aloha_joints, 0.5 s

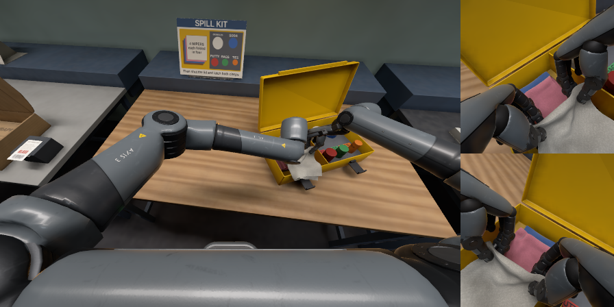R joints 28 79 -40 102 92 -59 7, 517 -346 117, -39 12 -91, 87 37 -32, 0, tips 17 39 123, 24 56 125, 6 55 123, -14 42 56. L joints 78 5 -88 79 54 -65 112, 489 -255 116, -26 -31 -91, -95 -8 30, 0, tips 18 -39 122, 24 -58 125, 6 -55 123, -14 -42 56. Torso joints 711. Base. Head 0 55. Camera 122 0 655, 57 0 -82, 0 -100 0
[1.366, 0.086, -1.538, 1.387, 0.938, -1.137, 1.957, 0.00, 0.018, -0.039, 0.122, 0.024, -0.058, 0.125, 0.006, -0.055, 0.123, -0.014, -0.042, 0.056, 0.485, 1.383, -0.707, 1.787, 1.598, -1.027, 0.124, 0.00, 0.017, 0.039, 0.123, 0.024, 0.056, 0.125, 0.006, 0.055, 0.123, -0.014, 0.042, 0.056, 0.711, 0.000, 0.000, 0.000, 0.001, 0.961]

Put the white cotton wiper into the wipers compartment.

[1.359, 0.080, -1.553, 1.370, 0.918, -1.127, 1.958, 0.00, 0.019, -0.052, 0.118, 0.023, -0.049, 0.121, 0.006, -0.049, 0.121, -0.013, -0.042, 0.057, 0.486, 1.363, -0.714, 1.767, 1.584, -1.016, 0.115, 0.00, 0.018, 0.053, 0.117, 0.023, 0.047, 0.122, 0.006, 0.049, 0.120, -0.013, 0.043, 0.056, 0.711, 0.000, 0.000, 0.000, 0.001, 0.961]
